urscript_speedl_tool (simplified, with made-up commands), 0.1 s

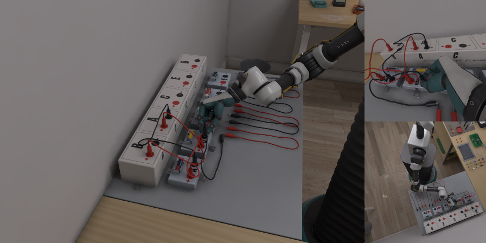R 63 703 832, -29 68 -67, -92 0 39, 0, tips 16 37 124, 16 58 126, 6 45 63, -10 43 56, -22 42 51. Base. Camera 1576, -1 63 78, 100 2 0

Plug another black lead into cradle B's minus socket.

speedl(in_tool([0.000, 0.000, 0.000, 0.00, 0.00, 0.00]), a=5)
rq_move(255)
set_thumb([0.000, 0.000, 0.000])
set_index([0.000, 0.000, 0.000])
set_middle([0.000, 0.000, 0.000])
set_ring([0.000, 0.000, 0.000])
set_little([0.000, 0.000, 0.000])
set_base([0.000, 0.000, 0.00])
